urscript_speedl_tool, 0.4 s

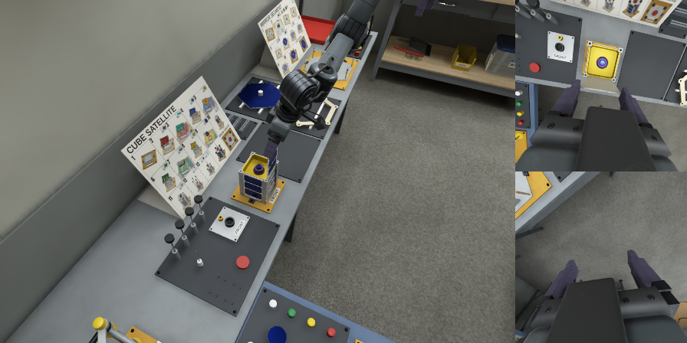R 790 584 1502, 0 100 0, 71 0 70, 94. L 51 613 625, -22 97 11, 42 0 91, 73. Base. Camera 862, 0 76 65, 100 0 0

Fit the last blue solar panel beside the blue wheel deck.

speedl(in_tool([0.000, 0.000, 0.000, 0.00, 0.00, 0.00]), a=5) # right
rq_move(0) # right
speedl(in_tool([-0.005, -0.001, 0.019, 0.00, 0.00, 0.00]), a=5) # left
rq_move(81) # left
set_base([0.000, 0.000, 0.000])
